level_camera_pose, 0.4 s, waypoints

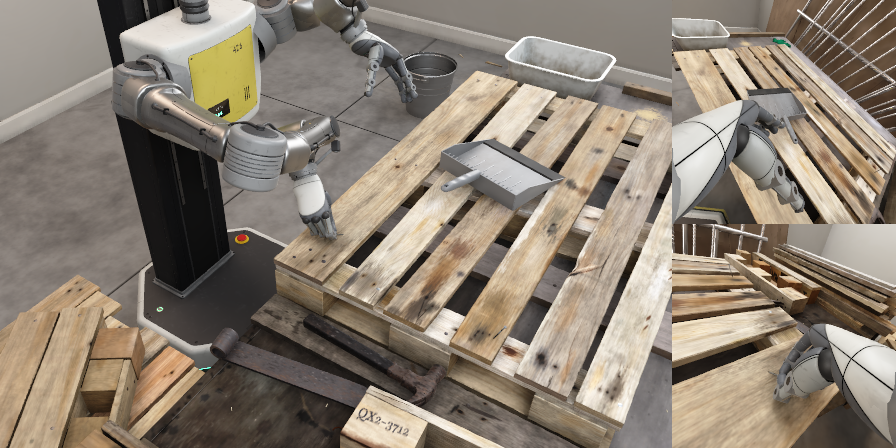R -8 968 1122, 34 94 0, 3 -1 -100, 0, tips 19 44 122, 20 57 123, 7 49 68, -11 47 60. L 124 702 1305, 15 65 -74, -81 -34 -47, 104, tips 9 10 133, 25 -112 135, 7 -113 135, -11 -113 131. Camera 1095, 0 64 77, 100 0 0
R498742531534594500503499400000t500500500i500500500m500500500r500500500 L531676576515565426419466453104t500500500i500500500m500500500r500500500

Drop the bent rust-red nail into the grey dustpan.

R497733527534594500501500400006t498489500i498512500m500499510r500499508 L531676576516565426419466453104
